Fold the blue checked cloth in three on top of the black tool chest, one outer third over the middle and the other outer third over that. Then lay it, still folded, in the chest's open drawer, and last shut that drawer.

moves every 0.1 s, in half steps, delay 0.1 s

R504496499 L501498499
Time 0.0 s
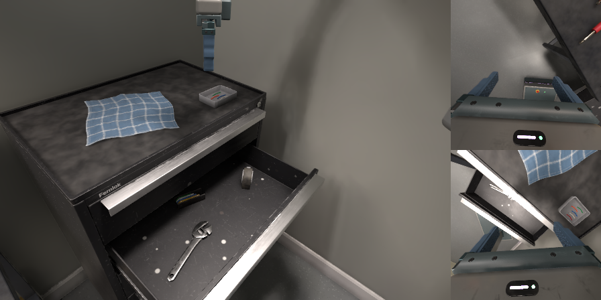C538 R491551400500600500492500600110e567472444 L430607214500600500493500600110e519566220

R504490499 L501492499
R504476499e497474497 L501478499e497478500
R504460499e499460499 L503460497e497462500
R506446500e499444499 L504444499e497448500
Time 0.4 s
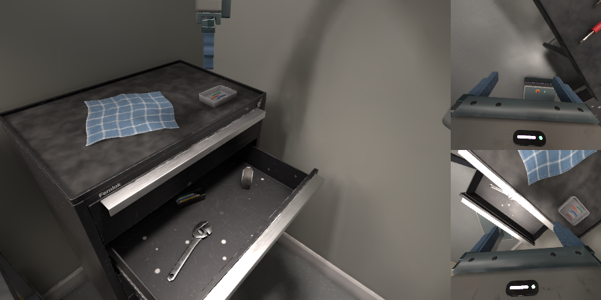C538 R491549400500600500492500600110e567471444 L429605214500600500493500600110e519565220

R507444499e497440497 L504444499e497444500
R507450499e494440497 L504452499e499446501
hold
L501486499
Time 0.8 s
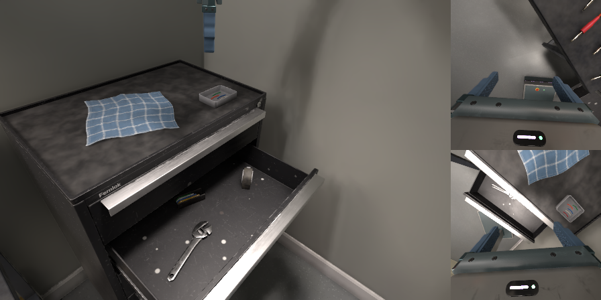C538 R492541400500600500492500600110e568463444 L430596214500600500493500600110e519557220

R503496500
hold
L501496499
hold
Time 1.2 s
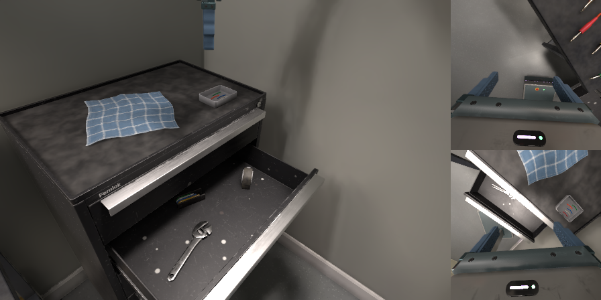C538 R491540400500600500492500600110e567461444 L429596214500600500493500600110e519555220

hold
R506496497
R504498493499502501500
R503502486493508501500
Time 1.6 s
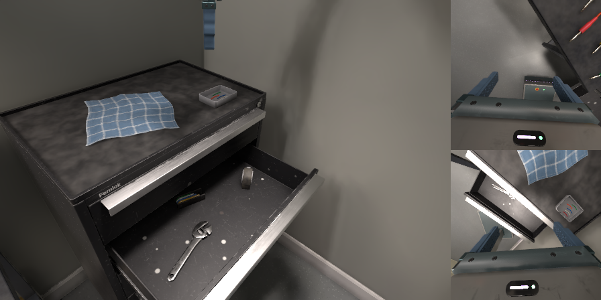C538 R492540400500600500492500600110e567461444 L430596214500600500493500600110e519555220

R502506473486514503500
R502510459479522501500
R502512445472530503500
R501512432465538501500
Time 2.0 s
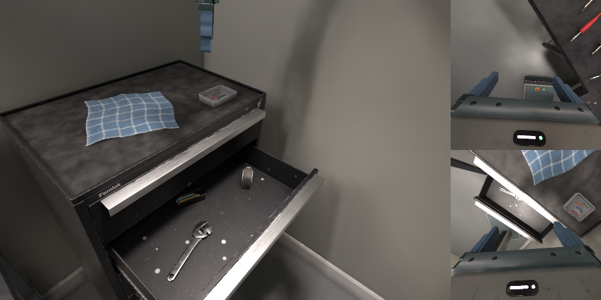C538 R491542395499600492501508600110e568463445 L430596214500600500493500600110e519555220

R499510419455546500500
R495506409449552497500
R492500401442560492500
R487492395435568488500
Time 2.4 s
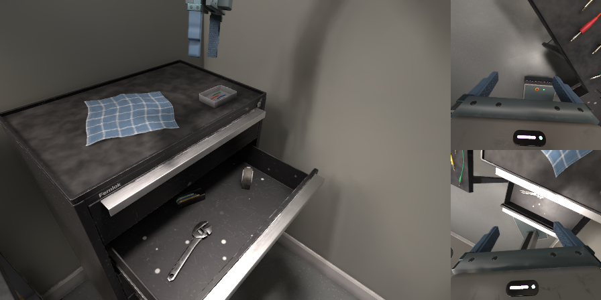C538 R490544382494594467527533590110e569470446 L430596214500600500493500600110e519555220

R480478391427576482500e511576509
R470464392418582474500e520584506
R460448402411586467500
R446434413403592461500
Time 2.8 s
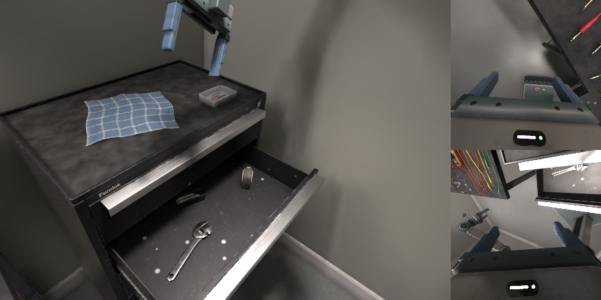C538 R486541364482575436565558549110e570480447 L430596214500600500493500600110e519555220

R429416433393596457500e518600496
R411402461383598452500e518606490
R397392495376596451500e521618485
R387390533370594451500
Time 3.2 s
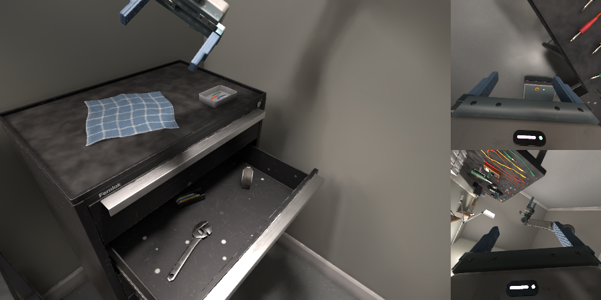C538 R473527353454536419585543471110e573495447 L430595214500600500493500600110e519555220

R383394570368590453500
R386406601365586459500
R394424626362582462500
R410448642359578465500
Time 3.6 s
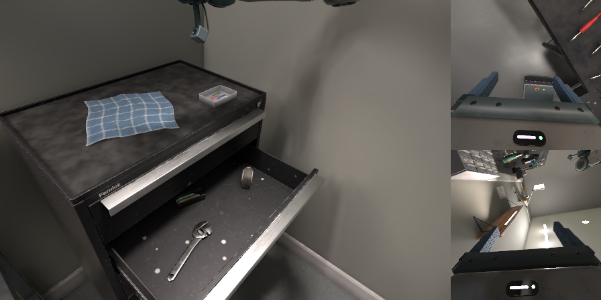C538 R453511365420496441558477422110e575513444 L430596214500600500493500600110e519555220

R426476653356574467500
R443506654356572470500
R459536647355568472500
R475564628356566473500
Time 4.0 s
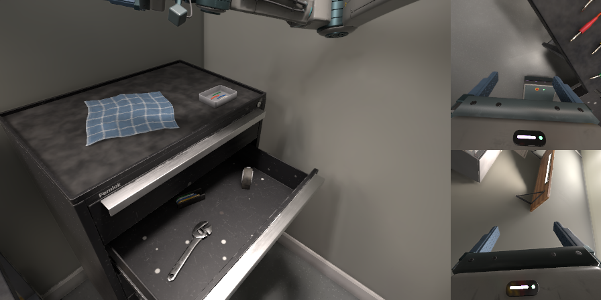C538 R441507387403484484522419446110e574530437 L430596214500600500493500600110e519555220

R488588607359564473500
R499606582363562475500
R508618554369562475500
R517622528373562476500
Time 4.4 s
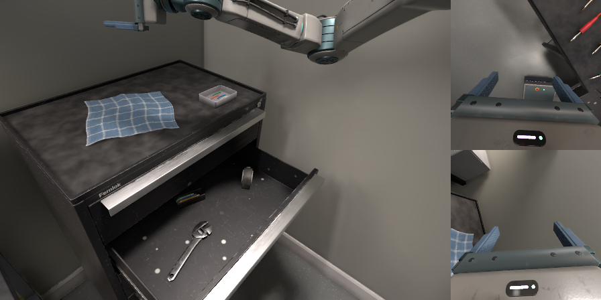C538 R437522408405510531500405531110e569544427 L430596214500600500493500600110e519555220

R523620506380562475500
R531614492389562475500
R536602485398564476500
R540588481411564478500
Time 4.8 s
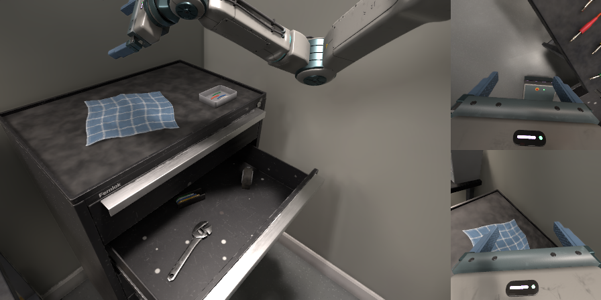C538 R440543410423549541511447584110e560554416 L430596214500600500493500600110e519555220

R540572483427562479500
R540558483438560480500
R538546488449556483500
R537536489456552484500
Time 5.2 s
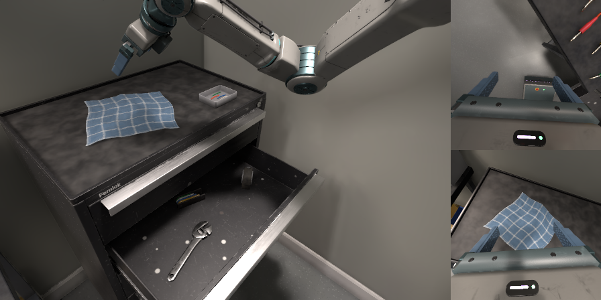C538 R446556407445575538540483590110e554558410 L430596214500600500493500600110e519555220

R534528492465548487500
R530522493472542488500
R526516495479536490500
R523512495483528491500
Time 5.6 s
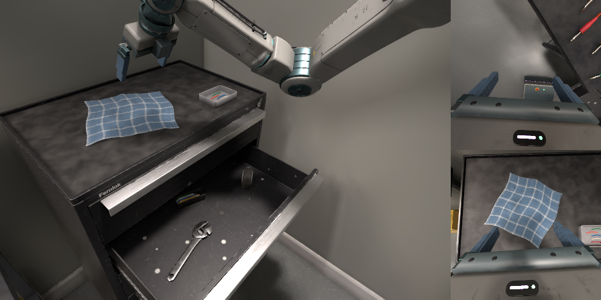C538 R451561406460585534561496579110e550558407 L430596214500600500493500600110e519555220

R518506493487522493500
R514504494492516494500
hold
hold
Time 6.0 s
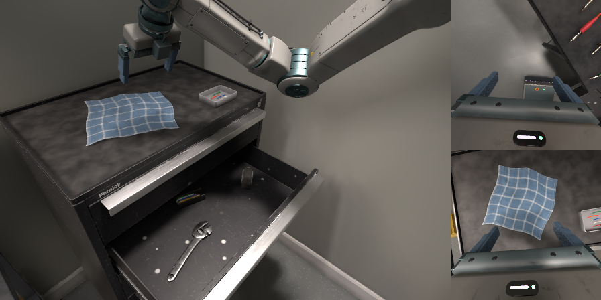C538 R454563405470590532572500569110e548558406 L430596214500600500493500600110e519555220

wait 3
R503494497
R506492497
hold
hold
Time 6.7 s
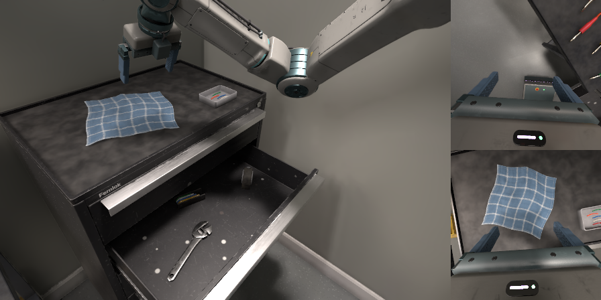C538 R454563405470590532573500569110e548558406 L430596214500600500493500600110e519555220

hold
R503502503500502500460
R505526528501510501460
R509552558503520503460
R513574582504528504460
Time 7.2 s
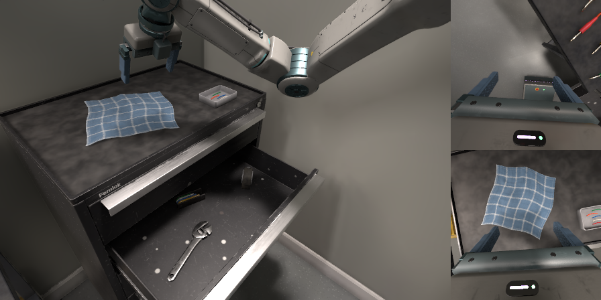C538 R455564406470590533574500568100e548558407 L430596214500600500493500600110e519555220

R516582591504530504460
R516584591504530504462
R515582589506530503500
R515582589506530503500
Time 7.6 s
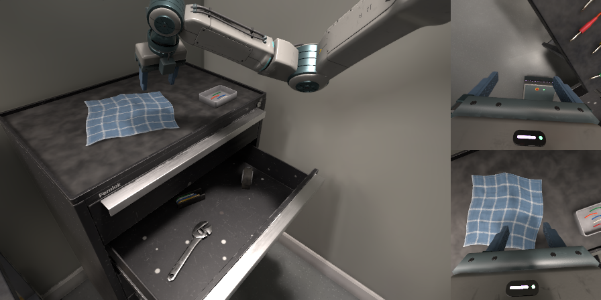C538 R457578421475588539584500554057e556557412 L430595214500600500493500600110e519555220

R513578585506528503500
R511554560504520501500
R508526531
R504504507501504501500
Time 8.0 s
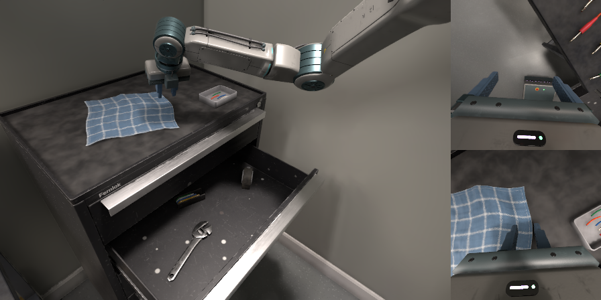C538 R458591435480587545592500540032e559557413 L430596214500600500493500600110e519555220

hold
R503496497
hold
R503506494
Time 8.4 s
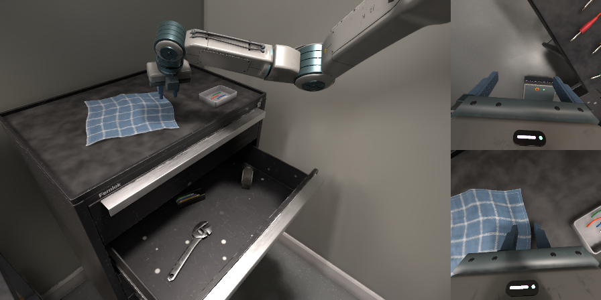C538 R459592436481587546592500539032e559557413 L430596214500600500493500600110e519555220

R504520487
R504530482
R504528484
R502522490
